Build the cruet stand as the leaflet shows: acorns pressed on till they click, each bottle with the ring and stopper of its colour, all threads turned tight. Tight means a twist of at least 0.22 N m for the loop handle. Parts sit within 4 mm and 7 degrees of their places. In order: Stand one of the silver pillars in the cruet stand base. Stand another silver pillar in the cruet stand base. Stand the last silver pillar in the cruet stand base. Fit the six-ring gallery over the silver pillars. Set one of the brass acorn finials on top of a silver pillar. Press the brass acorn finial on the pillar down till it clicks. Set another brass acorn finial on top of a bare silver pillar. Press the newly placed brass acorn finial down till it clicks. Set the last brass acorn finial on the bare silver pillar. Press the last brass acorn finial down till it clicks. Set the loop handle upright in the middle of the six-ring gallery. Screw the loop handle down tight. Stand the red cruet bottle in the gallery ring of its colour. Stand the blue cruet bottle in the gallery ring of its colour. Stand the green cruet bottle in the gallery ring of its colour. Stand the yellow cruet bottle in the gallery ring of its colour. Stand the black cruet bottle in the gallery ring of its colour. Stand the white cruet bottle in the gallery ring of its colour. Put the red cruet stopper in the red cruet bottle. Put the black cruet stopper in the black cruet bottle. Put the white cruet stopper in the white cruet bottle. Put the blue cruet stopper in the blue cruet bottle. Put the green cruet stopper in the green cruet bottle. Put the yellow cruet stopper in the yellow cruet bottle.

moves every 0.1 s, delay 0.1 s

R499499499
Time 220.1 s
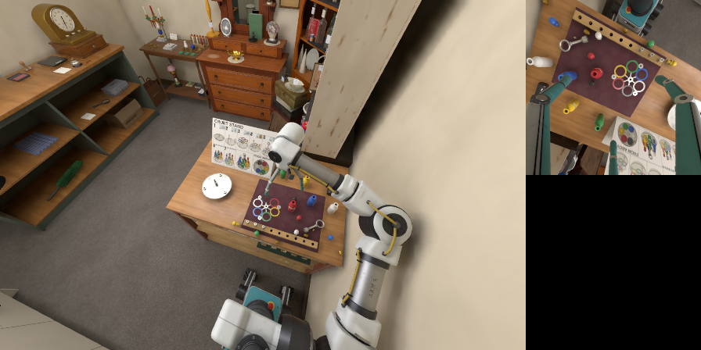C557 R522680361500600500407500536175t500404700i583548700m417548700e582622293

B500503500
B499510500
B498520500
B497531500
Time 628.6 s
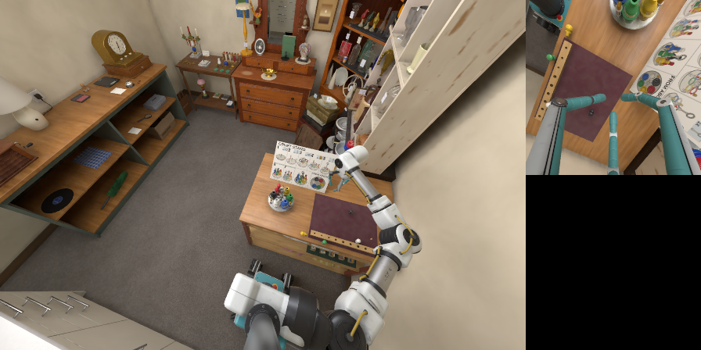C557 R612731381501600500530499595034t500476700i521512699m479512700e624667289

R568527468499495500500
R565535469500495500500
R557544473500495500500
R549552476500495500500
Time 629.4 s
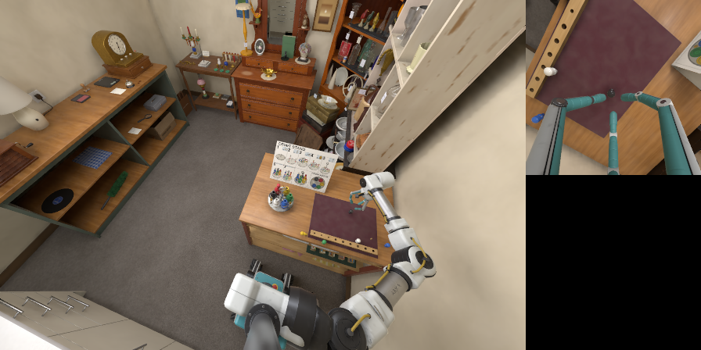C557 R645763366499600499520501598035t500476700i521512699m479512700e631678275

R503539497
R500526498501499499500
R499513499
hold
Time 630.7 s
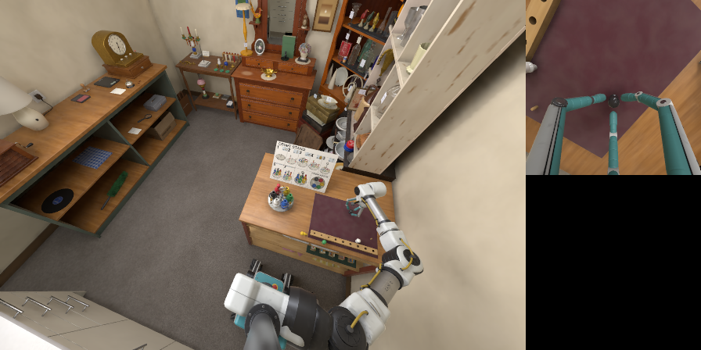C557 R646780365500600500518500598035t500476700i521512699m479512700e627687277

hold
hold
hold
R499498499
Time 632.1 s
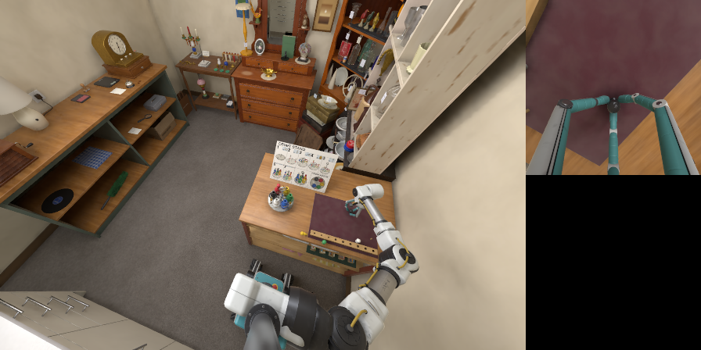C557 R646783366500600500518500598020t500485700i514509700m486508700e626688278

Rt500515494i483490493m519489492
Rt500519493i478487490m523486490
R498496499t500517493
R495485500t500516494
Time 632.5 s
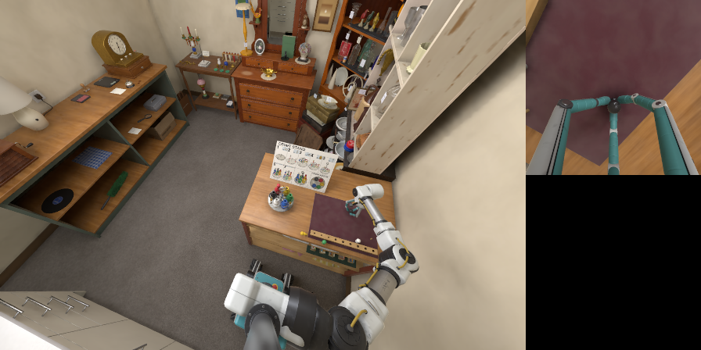C557 R646784366500600500518500598016t500487699i513508699m487508699e626688278

R489471502e506486497
R472456508
R456447513
R442442518
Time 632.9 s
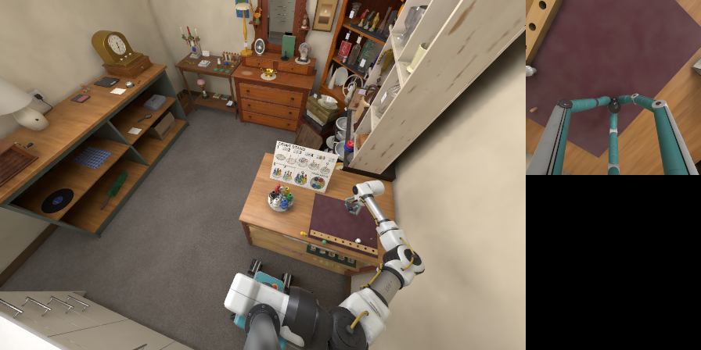C557 R639772368500600500518500598016t500487698i513508699m487508699e628683277

R436441520500500500500
R434441520
R434442520e489481523
R434442520e486478526
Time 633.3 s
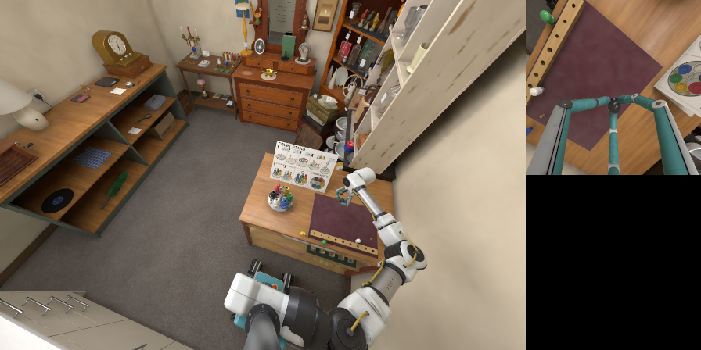C557 R618753375500600500518500598016t500487698i513508699m487508699e627677282

R435442520e483477529
R434442520e480477530
R435443520e476477533
R440447518
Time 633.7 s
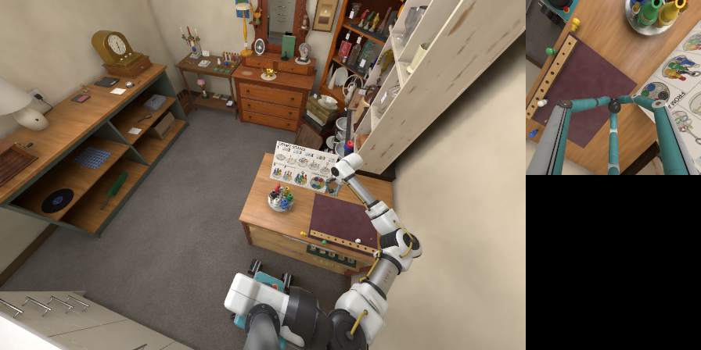C557 R597734381500600500518500598016t500487698i513508699m487508699e620669292

R447453516
R460464512
R473475508
R485487503
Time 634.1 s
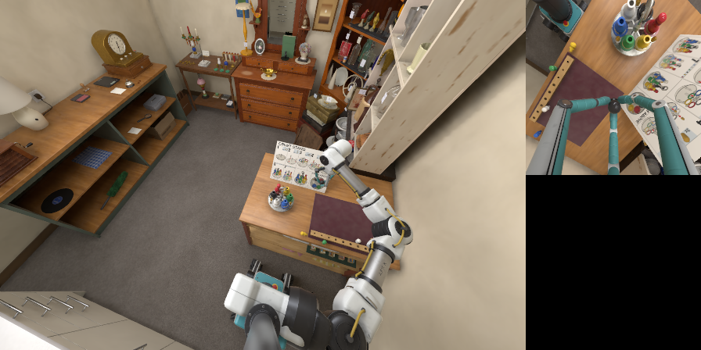C557 R582721386500600500518500598016t500487698i513508699m487508699e614663300

hold
hold
hold
R482500501t500515495i478487490m522486490
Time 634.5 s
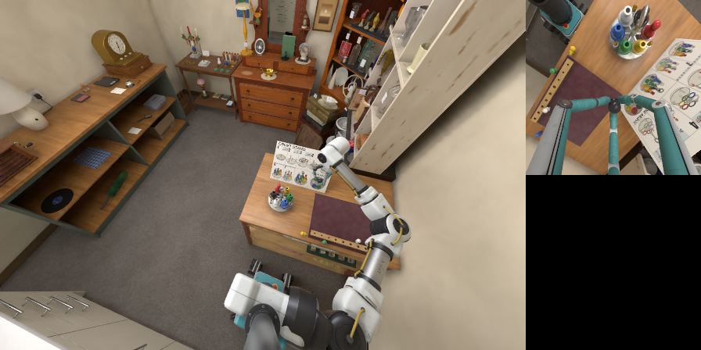C557 R581720386500600500518500598016t500487698i513508699m487508699e613663301

R463502502
R439504503e476502520
R424506504e469504523
R415507504e462503527
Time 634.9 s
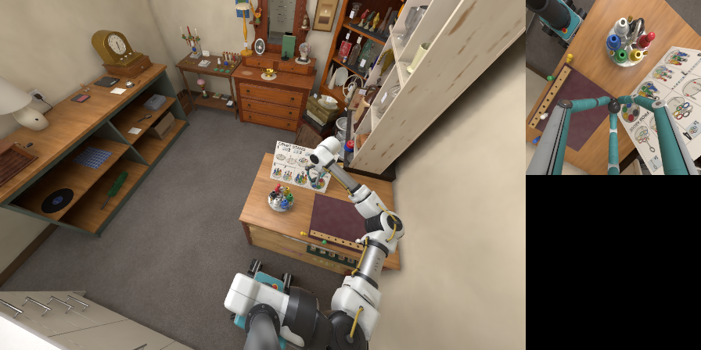C557 R565721387500600500518500598016t500487699i513508699m487508699e606663306

R412507504e456505528
R412507504e452503528
R414507504
R423509503
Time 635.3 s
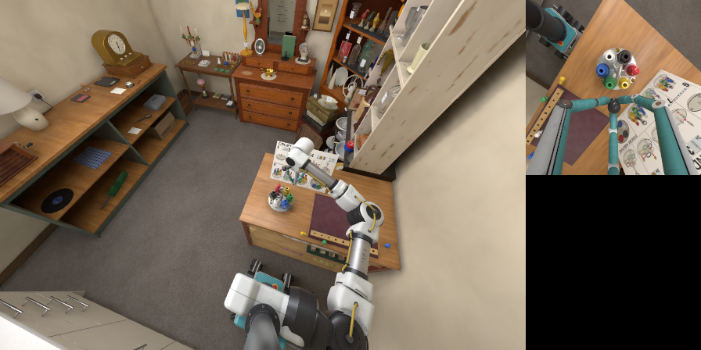C557 R537724389500600500518500598016t500487699i513508699m487508699e591664316

R436515502
R453532502
R467551501
R480561500
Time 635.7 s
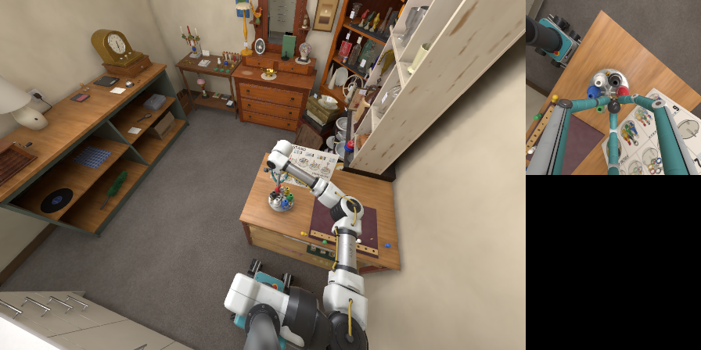C557 R519736390500600500518500598016t500487699i513508699m487507699e579669320

R489558499e491529498
R495544499
R498530499501500500500
R499516499
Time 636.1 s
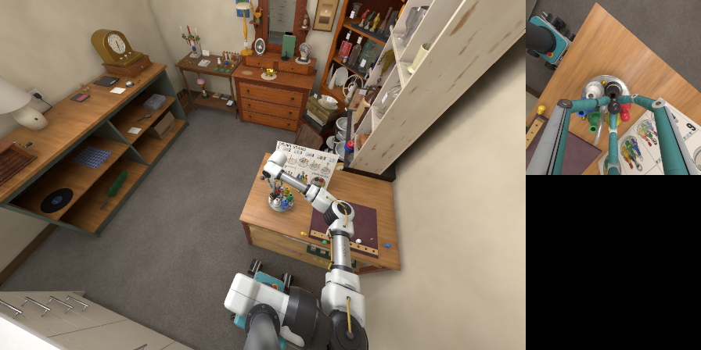C557 R517750390500600500518500598016t500487699i513508699m487507699e577678319

hold
hold
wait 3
R499503498501500501500
R498506496
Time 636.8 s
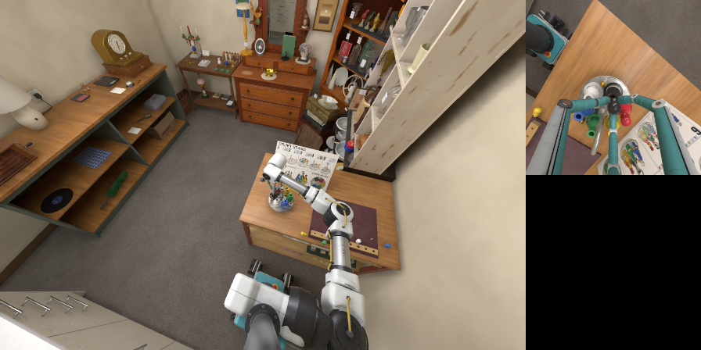C557 R517752390500600500518500598016t500487699i513508699m487507699e577679319

R499509496
R499509497
R499507499
hold
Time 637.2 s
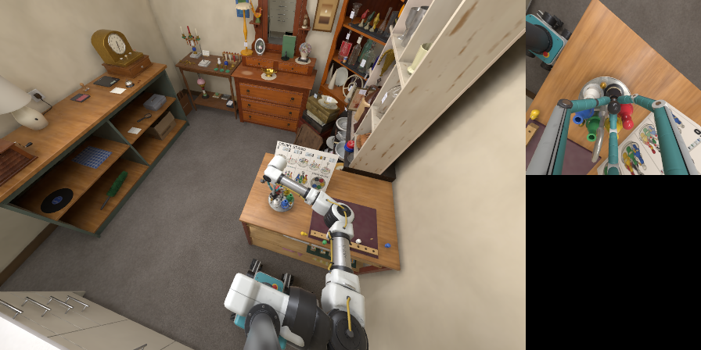C557 R517755389499600501518499598016t500487699i513508699m487507699e578681318

Rt500514496m523487490
hold
hold
hold
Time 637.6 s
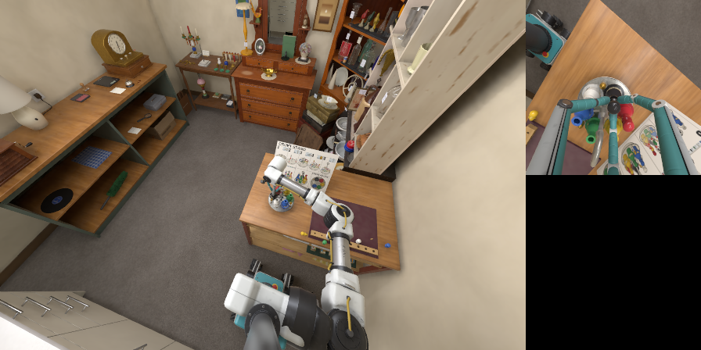C557 R517756389499600501518499598016t500486699i513508699m487507699e578681318

hold
R499500499
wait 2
R499505499t500519493i473485487m528485487
R498510499t500520492i472485486m529484486
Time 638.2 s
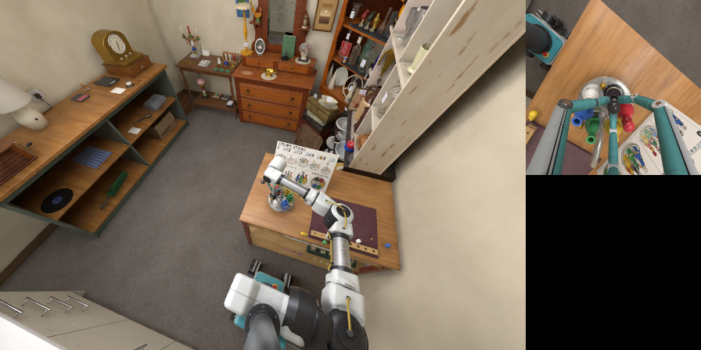C557 R517757389499600501518499598016t500487699i513507699m487507699e578682318

R498515499
R498515499t500521492i470483485m532483484
R499516499t500524491i467480483m536480482
R499516499t500527489i463479480m539479479
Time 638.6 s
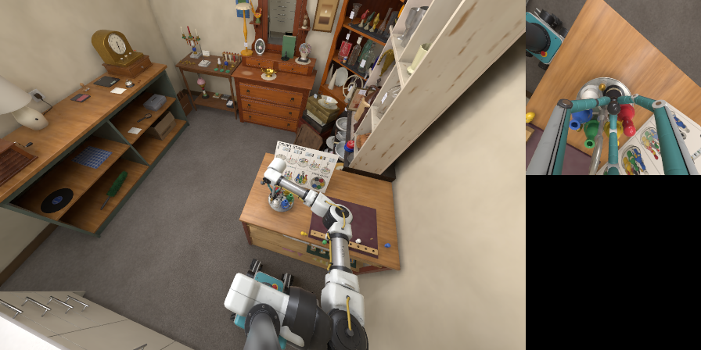C556 R517759390499600502518498598015t500487698i512507698m487507699e577683319

R499516499t500531486i463478480m539478478
hold
Rm539478479
hold
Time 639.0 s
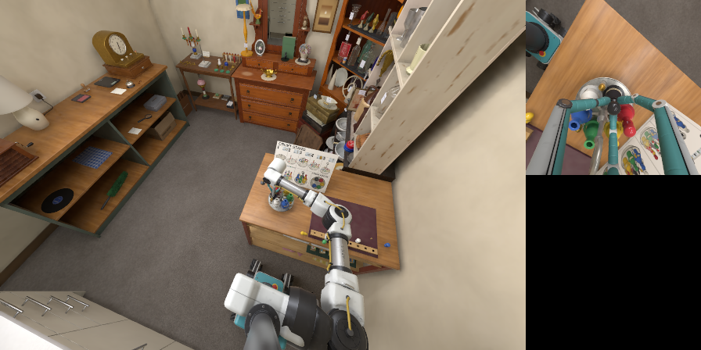C556 R517760391499600502518498598015t500487698i512507697m487507698e577684320

hold
R499508499499501500500t500516494i480488492m521488492
R499501499t500501500i500500501m500500501
R499500499t500499500m499500500
R499498499t500499500i501501500m499501500
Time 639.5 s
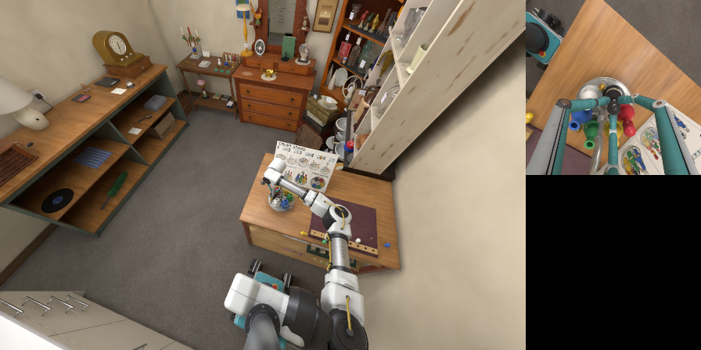C556 R517759390499600502519498598018t500486698i513508698m486507699e577684319

R499488499t500499500i501501500m499501500e504491501
R499474499t500498500i501501500m499501500
R500453499t500493500i505502500m496503500
R501437497t500492501i505502500m495503500
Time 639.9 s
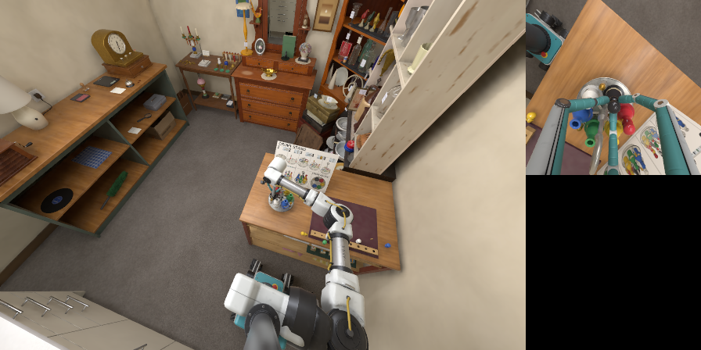C557 R517753389499600502519499598025t500482698i516510698m483509699e579680318

R504424496i504502501
R509418493t500498501m499501501e511458503
R517418489e519457498
R528424483e530452492
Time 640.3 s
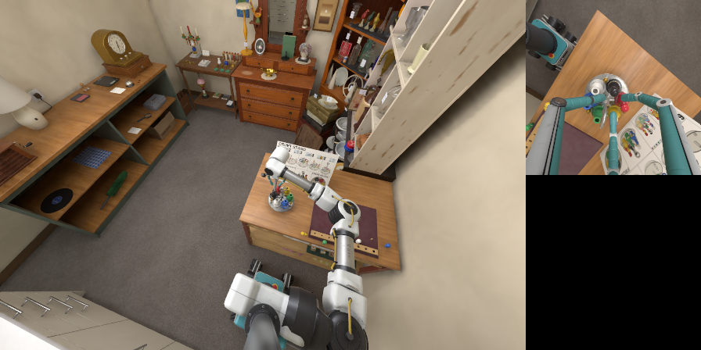C557 R519731388499600502519498598035t500476699i520512699m479512699e583667319

R542442475e543458483
R555461468e555471473
R564480462
R570493458
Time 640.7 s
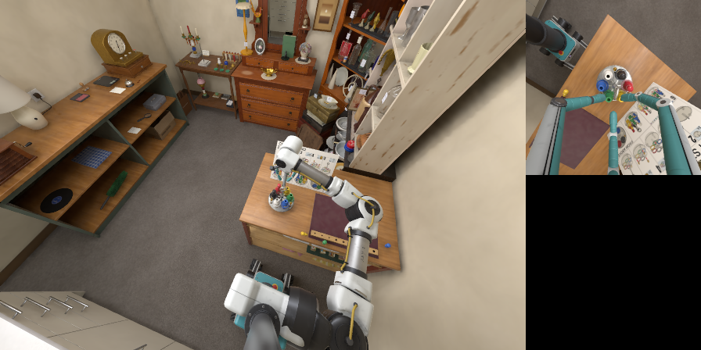C557 R534711380499600502519498598034t500476699i520512699m480512700e600655311

R573497457
R574499457
R574499457498500499500e555503444
R573500457e549501443
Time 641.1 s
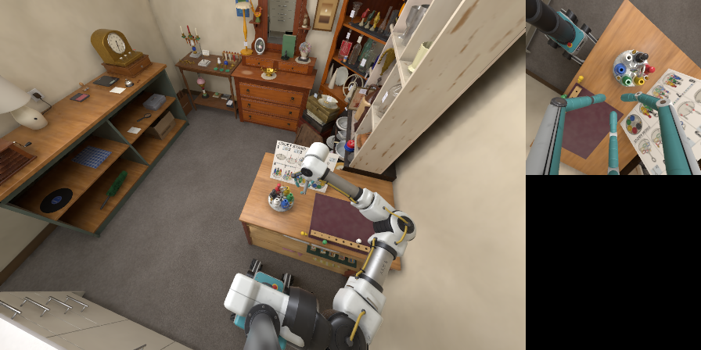C557 R561710364499600502519498598034t500476699i520512699m480512700e620657294

R573500457
R573502457
R573503457
R573505457
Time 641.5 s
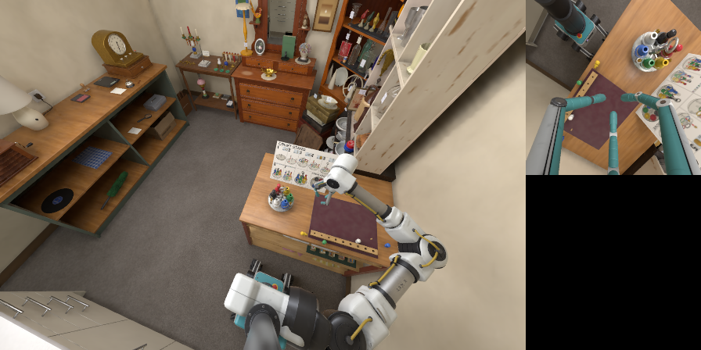C557 R586712351499600501519499598034t500476699i520512699m480512700e634659274

R573509457
R572514458e522504434
R570522459e517505436
R568529461e513507437
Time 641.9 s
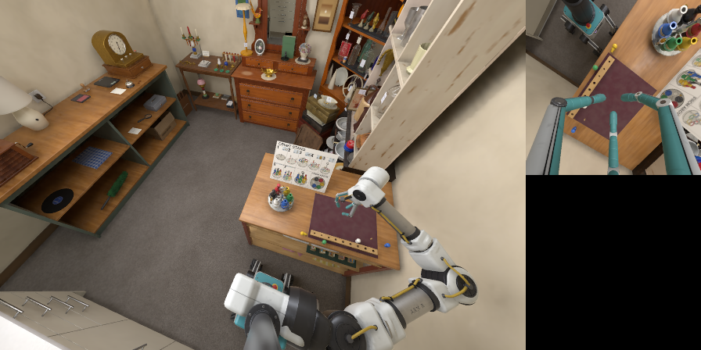C556 R611716337499600501519499598034t500476699i520512699m480512700e642661252

R564539463e509508441
R560547465e505512449
R552556469
R545563473
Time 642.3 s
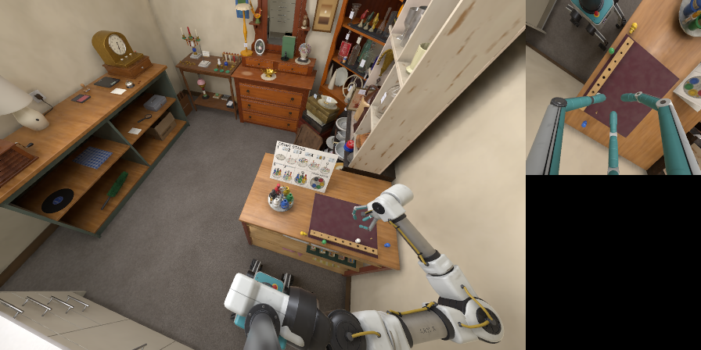C556 R629729327499600501519500598034t500476699i520512699m480512700e644664235

R536571478500500498500
R528575483
R518577488
R511574492500500499500
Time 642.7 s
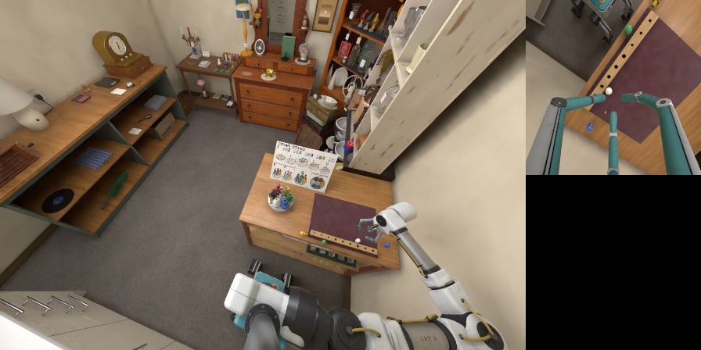C556 R642753320500600500519500598034t500476699i520512699m480512700e644670229

R505562495
R502546497
R499526499
R498511499
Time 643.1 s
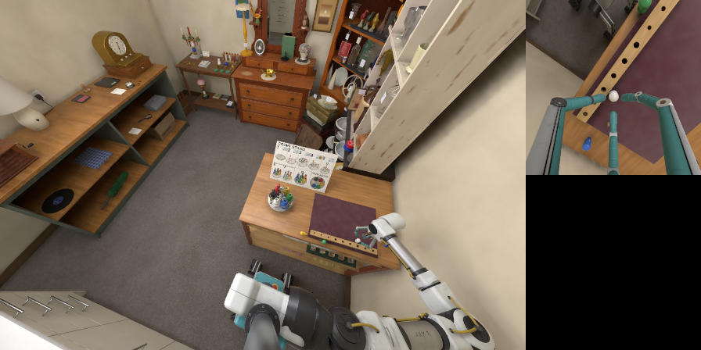C556 R644774319500600500519500598034t500476699i520512699m480512700e643676230

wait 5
R499498500
hold
hold
R499508500
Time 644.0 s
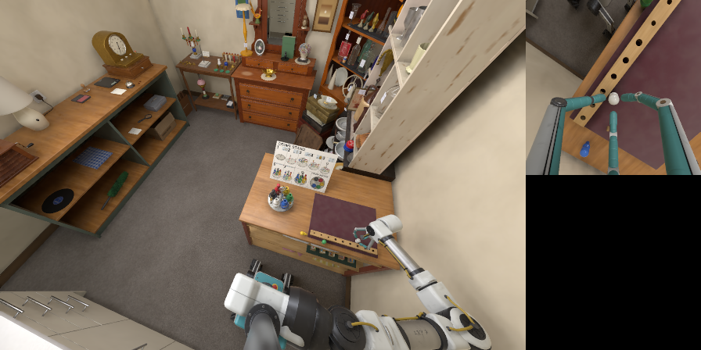C556 R644775319500600500519500598034t500476699i520512699m480512700e643676230

R499517501
R499524501e499506508
R499522501e499506507
R499514500
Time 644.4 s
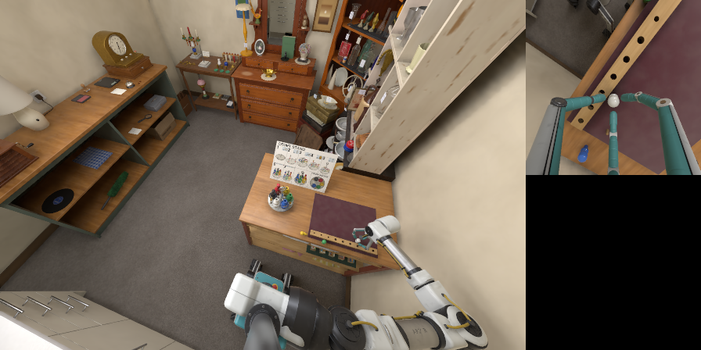C556 R644781319500600500519500598034t500476699i520512699m480512700e642678232

hold
hold
hold
Rt500504500i496498500m505497500
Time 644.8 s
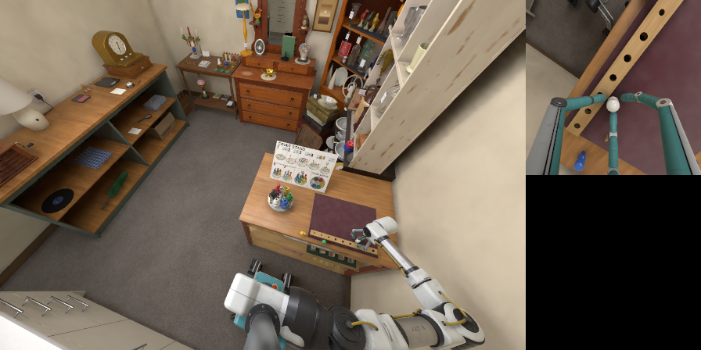C556 R644783319500600500519500598034t500477699i520512699m480512700e643678233

hold
Rt500504500i496497500m505497500
Rt500499500i496497500m505497500
Ri496498500m505497500
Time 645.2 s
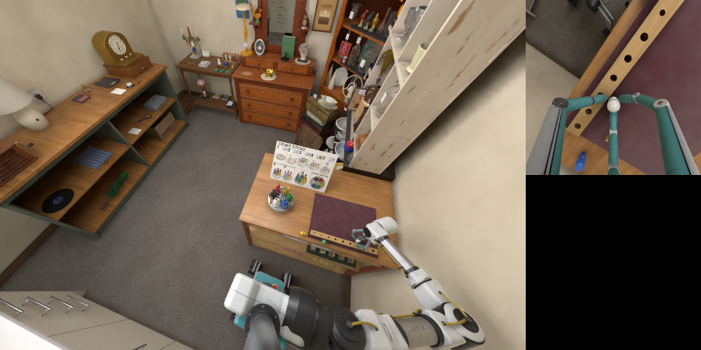C556 R644783319500600500519500598023t500478699i515508699m487508700e643678233

Ri496498500m505497500
Rt500501500i499500500m502499499
Rt500507498i491495497m509495496
Rt500516495i481489492m520489491
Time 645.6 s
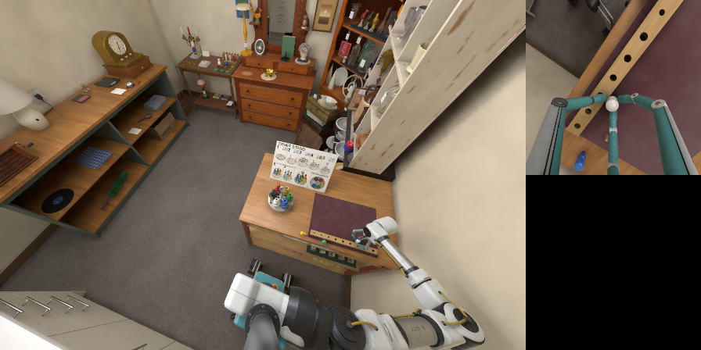C556 R644783319500600500519500598021t500478699i514508700m488506700e643678233

Rt500524492i471483486m529484486
Rt500525491i471483485m531483484
Ri473483486
R499499500500499500500i475483487m533485484
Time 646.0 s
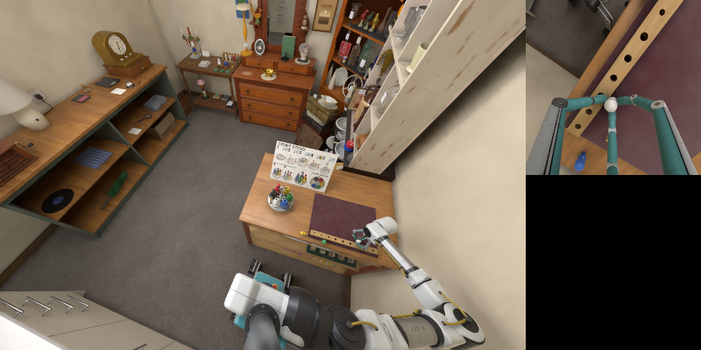C556 R644783319500600500519500598018t500479699i510507698m488504699e643678233

Ri476483488m532486485
R497493500
R495482501
R485472506m533486485
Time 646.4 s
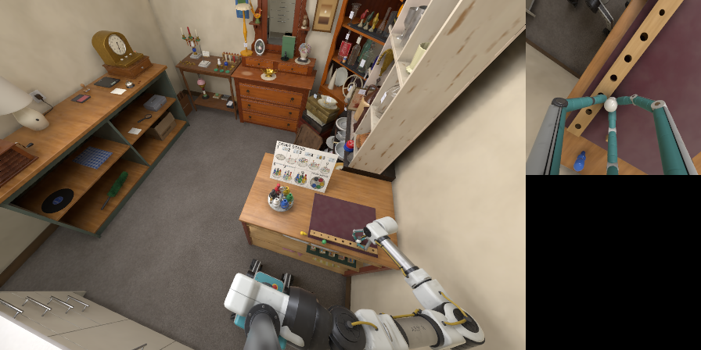C556 R644782319500600500518500598016t500482697i511507698m488505699e642678232

R470466513t500520493i473482486m533485484
R453468521i472482486
R441470528i471483486m531484484
R434474531i471484486
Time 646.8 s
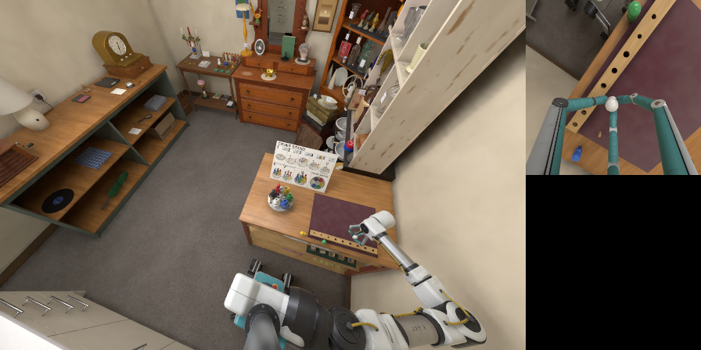C556 R629770327500600500518500598016t500482697i512506699m489505699e642677236

R430477532e494506540
R429479533e492506543
R428482533e489507547
R428483533e485509550
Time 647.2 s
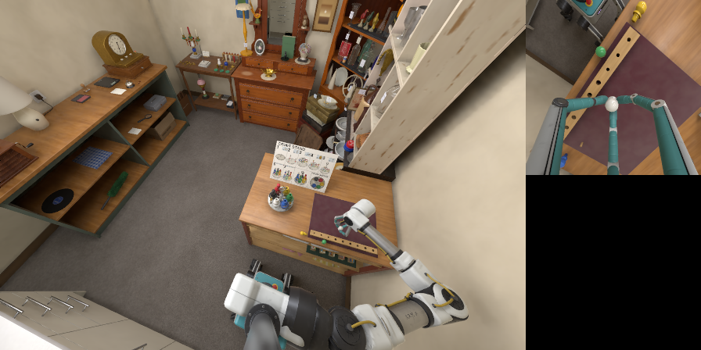C556 R606764337500600500518500598016t500482697i512506699m489505699e640679251

R428484533500500501500i471484486m532485484e482509552
R428483533e478508554
R428483532e475507554
R433484530e473506551
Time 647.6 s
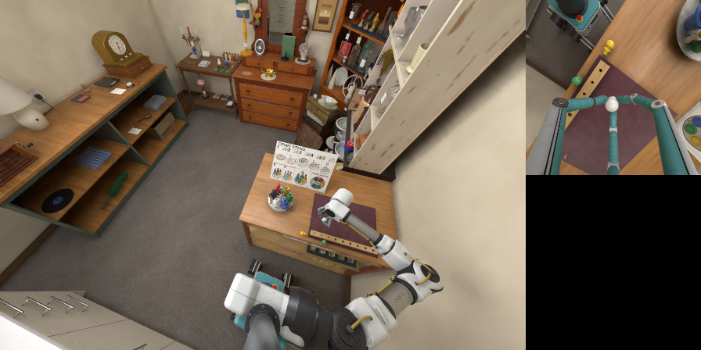C557 R582759348500600500518500598016t500482697i512506699m490506699e633683269

R440486527e474504545
R453489521
R466492514i470485486m532486484
R480495508
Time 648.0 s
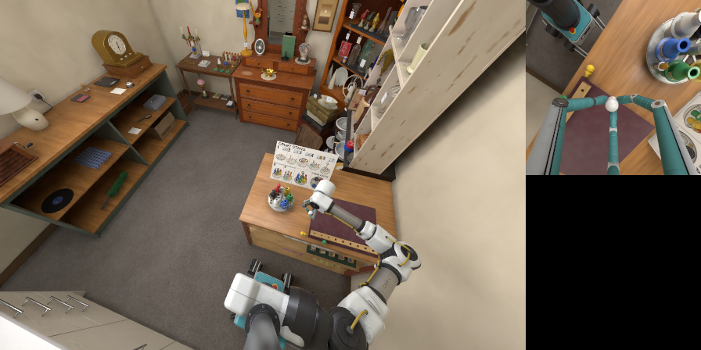C557 R569756355500600500518500598016t500482697i512507699m490506699e625684282

hold
R496498501
hold
hold
R487493505
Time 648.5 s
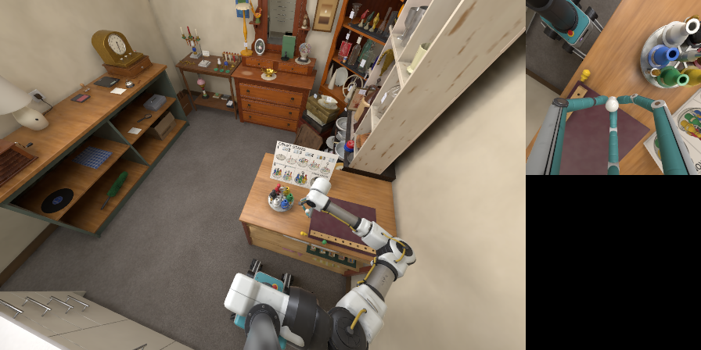C557 R566755356499600500518500598016t500482697i512507699m490506699e624684284

R475487511
R455483520
R441483527500500499500
R430485531t500519494i469486486m533486484e451496550
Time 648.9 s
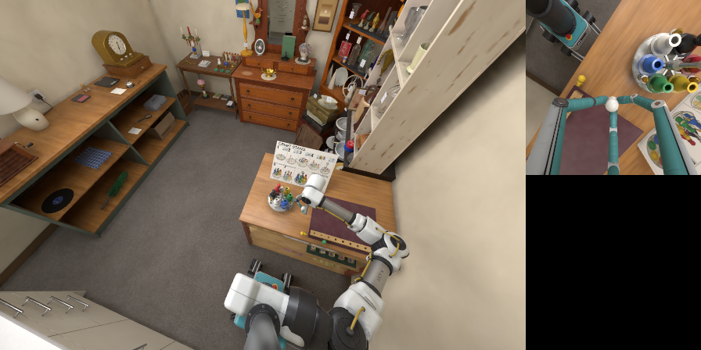C557 R552751363500600500518500598016t500482697i512507699m490506699e616683293

R427486533e446493550
R428489532
R432492530i469484485
R445498525
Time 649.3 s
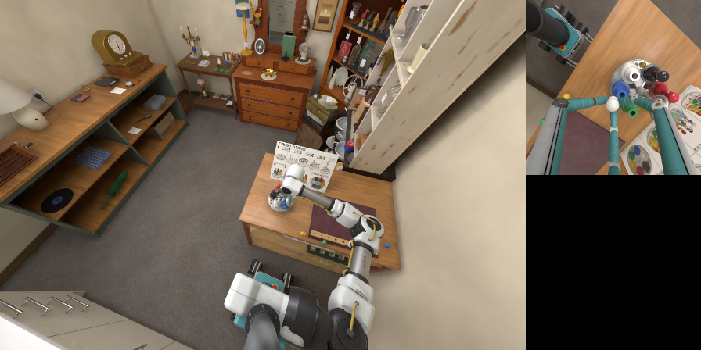C557 R532747372500600500518500598016t500483697i510509699m491507699e598681309

R459504518t500511497i479486490m523490489
R477510510i480487491m523490490
R489512504501500500500m522490490
R496509500
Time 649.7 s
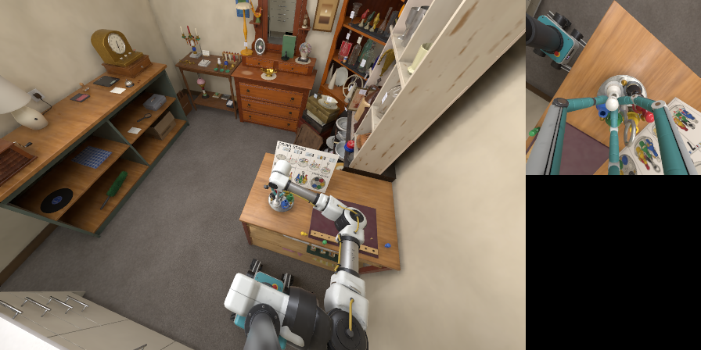C557 R522750376500600500518500598016t500482698i511508699m491507699e589682314

hold
hold
hold
R500502501
R501505502500500501500
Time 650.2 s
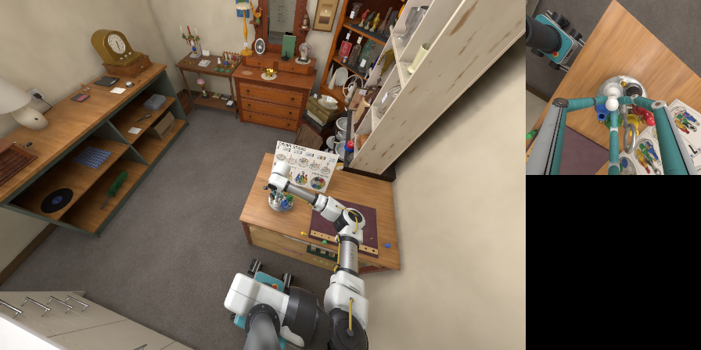C557 R522751377500600500518500598016t500482698i511508699m491507699e589683313

R502506502
R501506501
R500507500
R499509500i479487490m521490491
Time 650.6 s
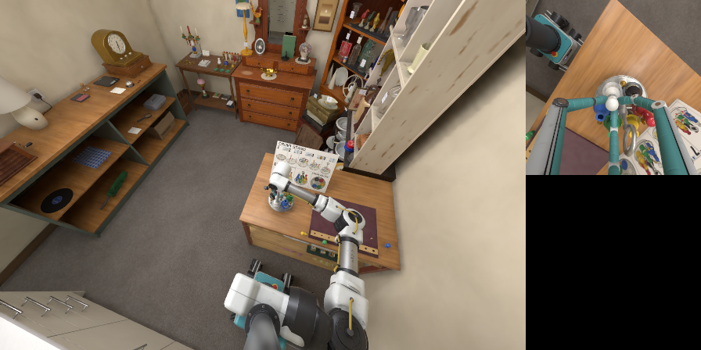C557 R522754377499600500518500598016t500482698i511508699m491507699e589684313

hold
hold
Rt500514496i478486490m522489490
Rt500516495i475484488m525487488
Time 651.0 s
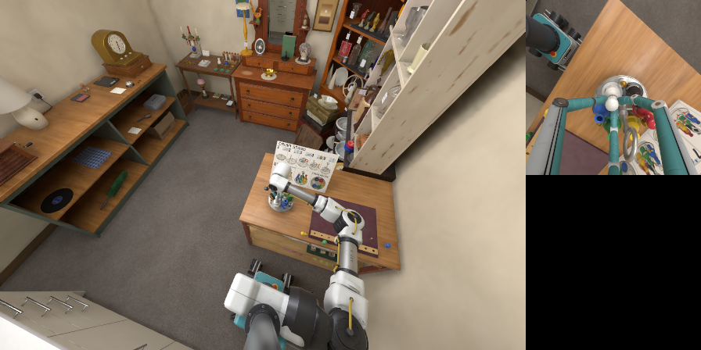C557 R522755378499600500518500598016t500482698i511508699m491506698e588685313

Rt500519494i472483486m528486486
Rt500520494i470482485m529485486
R499505499t500526490i464478479m536481480
R499510499t500527490i462477478m537480479
R499515499
R499518499t500527490
R499519499
